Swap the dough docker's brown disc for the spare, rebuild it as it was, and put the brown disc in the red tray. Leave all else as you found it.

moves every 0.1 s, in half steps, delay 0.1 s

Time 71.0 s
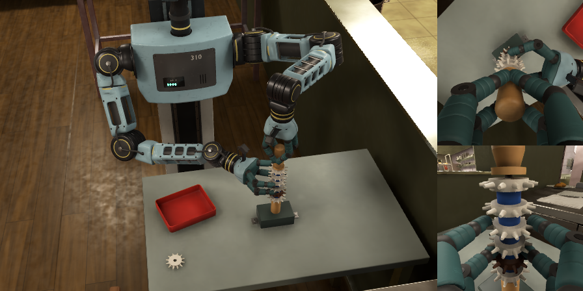C540 R532757509581500441441500419040t519471630i519528630m481517630r481482631e416766566 L533729508500600500404500526000t519505631i519494631m481494632r481506631e570685574

Ri501474491m501486495r501515494 L497498501500340500500e495484502
Ri501474491m501486495r501515494 L497498501501340498500
Ri501474491m501486495r501515494 L497498501501340498500
Ri501474491m501486495r501515495 L497498501501340498500
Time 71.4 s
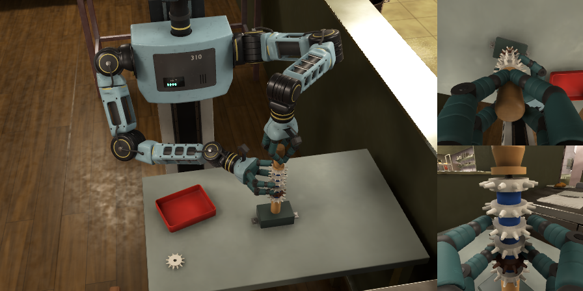C540 R532757509581500441441500419040t519471630i519528630m481517630r481482631e416766566 L533729508500600500419500442000t519505631i519494631m481494632r481505631e569683575

Ri501474491m501486495r501515495 L499498502498340499500e495484502
Ri501474491m501486495r501515495 L499498502498340499500
Ri501474491m501486495r501515494 L497498501498338499500
Ri501474491m501486495r501516494 L497498501500338500500
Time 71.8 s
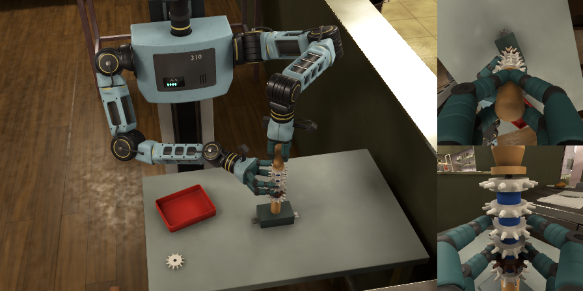C540 R532757509581500441441500419040t519471630i519528630m481517630r481482631e416766566 L533729508500600500494500400000t519505631i519494631m481494632r481505631e569680576

Ri501474491m501486495r501515494 L497496501500340500500e490480502
Ri501474491m501486495r501515495 L497496501500340500500
Ri501474491m501486495r501515495 L497496501500340500500
Ri501474491m501486495r501515495 L497496501500340500500
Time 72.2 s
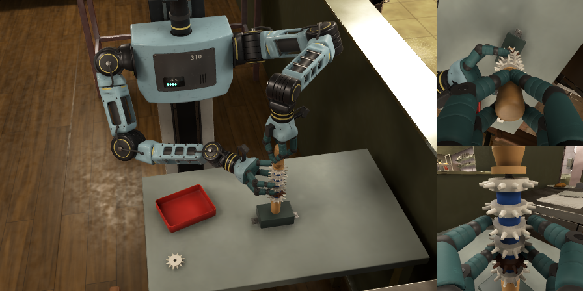C540 R532757509581500441441500419040t519471630i519528630m481517630r481482631e416766566 L533729508500600500574500433000t519505631i519494631m481494631r481506631e568677576

Ri501474491m501486495r501515494 L497494501500340500500e489478504
Ri501474491m501486495r501515494 L497494501500340500500
Ri501474491m501486495r501515494 L497494501500340500500
Ri501474491m501486495r501515495 L497494501500348500500
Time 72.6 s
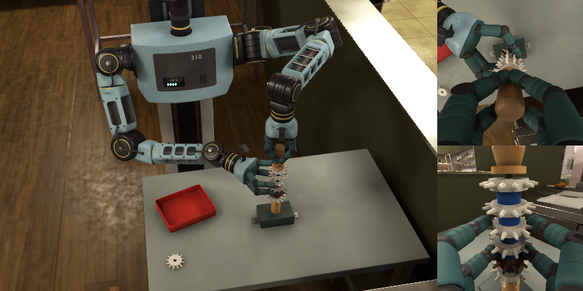C540 R532757509581500441441500419040t519471630i519528630m481517630r481482631e416766566 L533728508500600500599500515000t519505631i519494631m481494631r481506631e566674577

Ri501474491m501486495r501515495 L497494501500388500500
Ri501474491m501486495r501515495
Ri501474491m501486495r501515494
Ri501474491m501486495r501515494
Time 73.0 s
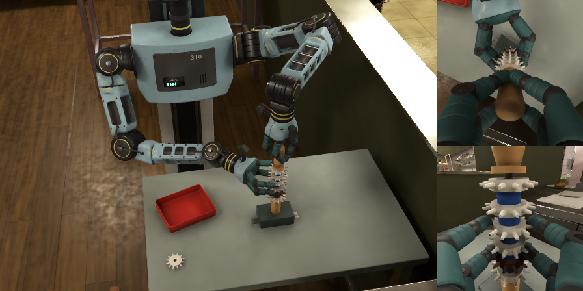C540 R532757509581500441441500419040t519471630i519528630m481517630r481482631e416766566 L533728508500600500574500567000t519505631i519494631m481494631r481506631e566673578

Ri501474491m501486495r501515494
Ri501474491m501486495r501515495
Ri501474491m501486495r501515495 Lt499487493i500520489m500520488r500480488
Ri501474491m501486495r501515495 L496498503500504500500t499495496i500509494m500510494r500491494
Ri501474491m501486495r501515494 L496498503500508500500t499505500i500497499m500497499r500503499
Ri501474491m501486495r501515494 L498498504500516500500t500508500i500493500m500493500r500507500
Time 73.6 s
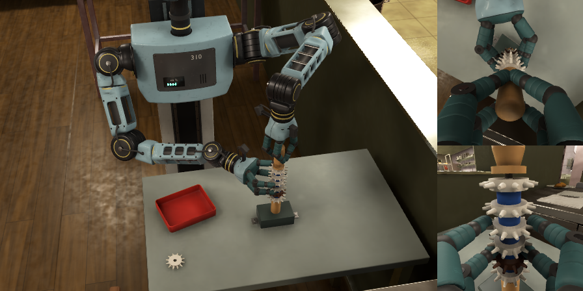C540 R532757509581500441441500419040t519471630i519528630m481517630r481482631e416766566 L533728508500600500574500568000t519506631i519494631m481493631r481507631e566673578

Ri501474491m501486495r501515494 L498498504500542500500t500508501i500492501m500492500r500507500
Ri501474490m501486495r501515494 L498498504500584500500t500507500i500492501m500492500r500507500e502508496
Ri501474490m501486495r501515494 L497498501500624500500t500502500i500494501r500506500
Ri501474491m501486495r501515495 L497500501500646500500i500499500m500499500r500502500
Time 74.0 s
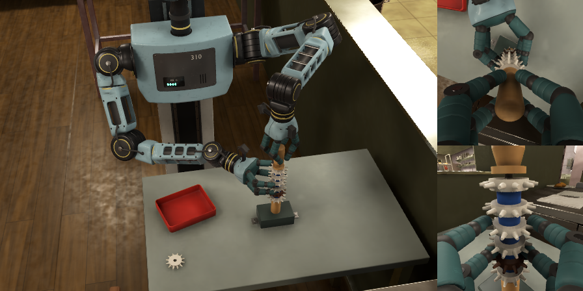C540 R532757509581500441441500419040t519471630i519528630m481517630r481482631e416766566 L533728509500600500589500545013t519515631i519486631m481486631r481514631e566674577

Ri501474491m501486495r501515495 L497500501500656500500t500499500i500501500m500501500r500499500
Ri501474490m501486495r501515494 L499500502500658500500i500502500
Ri501474491m501486495r501515494 L499498502500658500500e505516494
Ri501474491m501486495r501515494 L499498502500658500500t500499500m500501500
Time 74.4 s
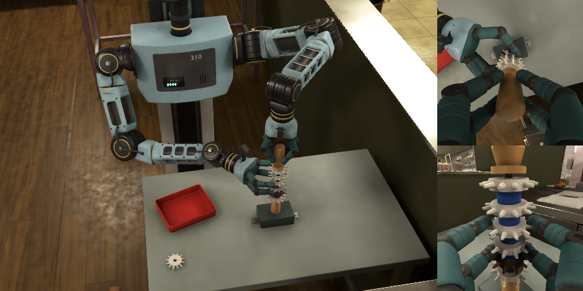C540 R532757509581500441441500419040t519471630i519528630m481517630r481482631e416766566 L533728509500600501592501462012t519514631i519486631m481486631r481514631e568677576

Ri501474490m501486495r501515494 L497498501500658500500
Ri501474490m501486495r501515494 L497500501500658500500
Ri501474490m501486495r501515494 L497500501498658499500
Ri501474491m501486495r501515495 L496498503500658500500e504512497
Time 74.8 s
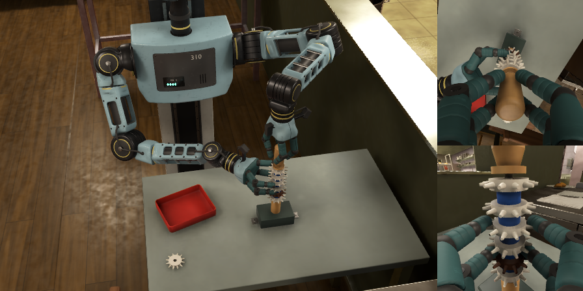C540 R532757509581500441441500419040t519471630i519528630m481517630r481482631e416766566 L533728508500600501530501404011t519513631i519486631m481486631r481514631e569680575

Ri501474491m501486495r501515495 L496498503500658500500
Ri501474491m501486495r501515495 L497498501500658500500
Ri501474491m501486495r501515494 L497500501500658500500
Ri501474491m501486495r501515494 L499500502500658500500
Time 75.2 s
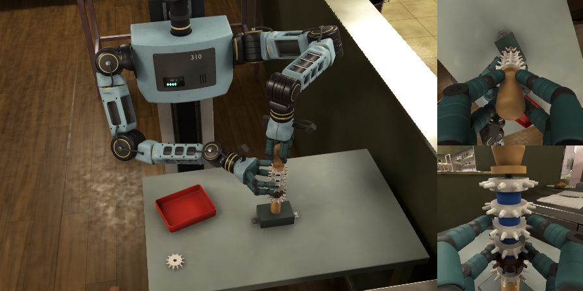C540 R532757509581500441441500419040t519471630i519528630m481517630r481482631e416766566 L533728509500600500445501416011t519513631i519487631m481486631r481514631e569682575

Ri501474491m501486495r501515494 L499498502500658500500e504512497
Ri501474490m501486495r501515494 L499498502499658502500
Ri501474490m501486495r501515494 L499498502500658500500
Ri501474491m501486495r501515494 L497500501500658500500
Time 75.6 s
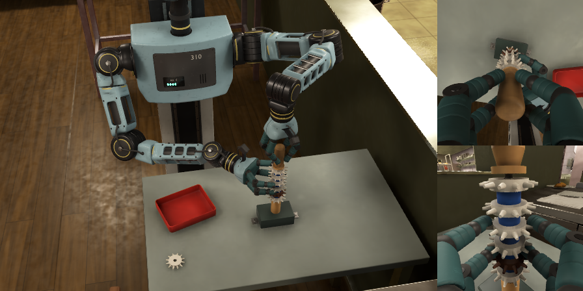C540 R532757509581500441441500419040t519471630i519528630m481517630r481482631e416766566 L533728509500600500401500489011t519513631i519487631m481486631r481514631e570684574

Ri501474491m501486495r501515494 L497500501500658500500e500510496
Ri501474491m501486495r501515494 L497500501500658500500
Ri501474491m501486495r501515494 L497498501500658500500
Ri501474491m501486495r501515494 L497498501500658500500
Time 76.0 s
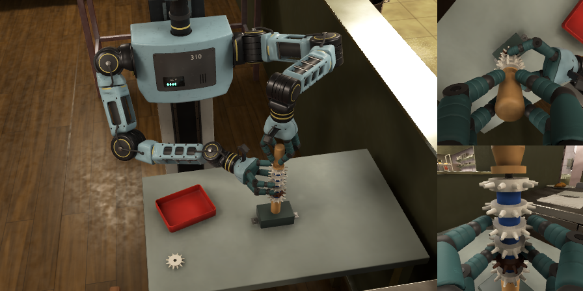C540 R532757509581500441441500419040t519471630i519528630m481517630r481482631e416766566 L533728509500600500428500569011t519513631i519487631m481486631r481514631e570686574

Ri501474491m501486495r501515494 L499498502500658500500
Ri501474491m501486495r501515494 L499500502500658500500e501508498
Ri501474491m501486495r501515494 L498498504500632500500
Ri501474491m501486495r501515494 L497498501500586500500
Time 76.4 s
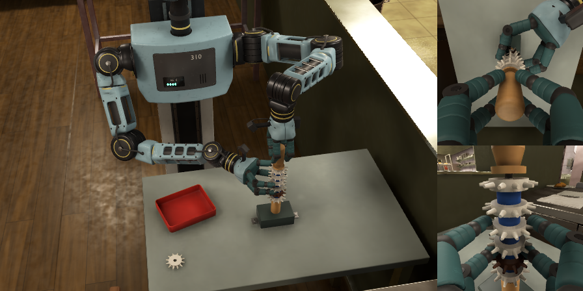C540 R532757509581500441441500419040t519471630i519528630m481517630r481482631e416766566 L533728509500600500507500600011t519513631i519487631m481486631r481514631e571688574

Ri501474491m501486495r501515494 L497498501
Ri501474491m501486495r501515494
Ri501474491m501486495r501515494
Ri501474491m501486495r501515494
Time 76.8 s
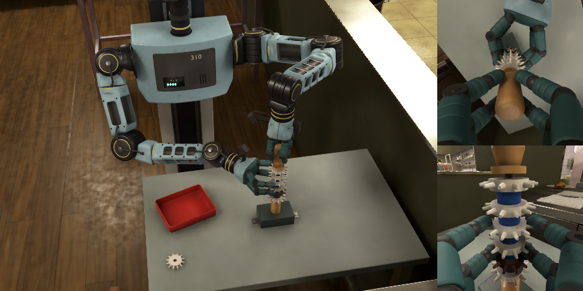C540 R532757509581500441441500419040t519471630i519528630m481517630r481482631e416766566 L533728508500600500533500594011t519513631i519487631m481486631r481514631e571688574

Ri501474491m501486495r501515494 Lt500496500i500505500m500504500r500496500
Ri501474491m501486495r501515494
Ri501474491m501486495r501515494 L496500503500498500500t500496500i500505500m500504500r500496500
Ri501474491m501486495r501515494 Lt500495500i500506499m500504500r500496500
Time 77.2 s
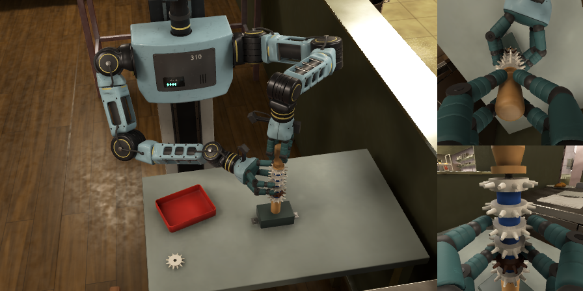C540 R532757509581500441441500419040t519471630i519528630m481517630r481482631e416766566 L533728508500600500533500594004t519510631i519490632m481489631r481511631e571688574

Ri501474491m501486495r501515494 L497498501500488500500i500506499m500505500r500496500
Ri501474491m501486495r501515494 L499498502500448500500t500495500m500505500r500495500
Ri501474491m501486495r501515494 L499498502500400500500m500506500r500495500
Ri501474491m501486495r501515494 L499500502500364500500t500493497i500510496m500510496r500491496
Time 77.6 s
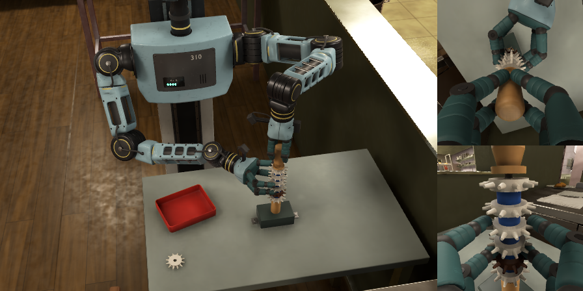C540 R532757509581500441441500419040t519471630i519528630m481517630r481482631e416766566 L533728509500600500511500599000t519507632i519492632m481490632r481509632e571688574

Ri501474491m501486495r501515494 L497500501500348500500t500488494i500518491m500518491r500483492e496488500
Ri501474491m501486495r501515494 L497500501500342500500t499484491i500524486m500524485r500477486
Ri501474491m501487495r501515494 L497498501500340500500t499484492i500524486m500524486
Ri501474491m501486495r501515494 L496498503500338500500r500479488
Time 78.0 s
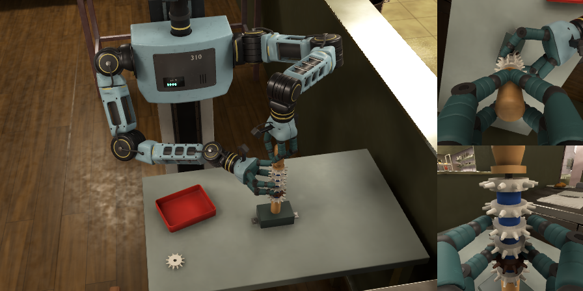C540 R532757509581500441441500419040t519471630i519528630m481517630r481482631e416766566 L533728508500600500432500574000t519505631i519494631m481494631r481506630e570686574

Ri501474491m501486495r501515494 L497498501500340500500i500523487e496484503
Ri501474491m501486495r501515494 L499498502500340500500
Ri501474491m501487495r501515494 L499498502500340500500
Ri501474491m501486495r501515494 L498498504501340498500
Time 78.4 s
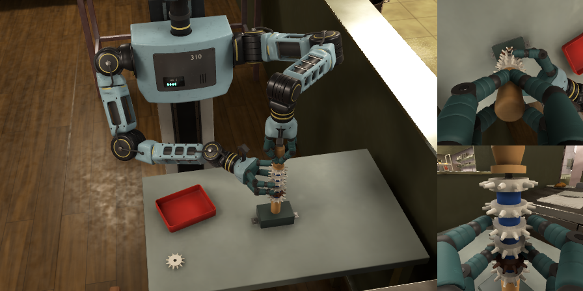C540 R532757509581500441441500419040t519471630i519528630m481517630r481482631e416766566 L533728508500600500400500494000t519505631i519494631m481494631r481506630e570684575

Ri501474491m501486495r501515494 L496498503501340498500
Ri501474491m501486495r501515494 L496498503501340498500e493484501
Ri501474491m501486495r501515494 L497498501500338500500
Ri501474491m501487495r501515494 L497498501498338499500
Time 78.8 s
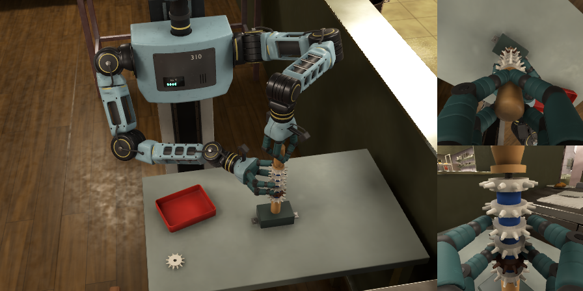C540 R532757509581500441441500419040t519471630i519528630m481517630r481482631e416766566 L533728508500600500442500418000t519505631i519494631m481494631r481506630e569682575

Ri501474491m501486495r501515494 L499498502500340500500
Ri501474491m501486495r501515494 L497498501500340500500e492482503
Ri501474491m501486495r501515494 L497498501500340500500
Ri501474491m501486495r501515494 L497496501500340500500
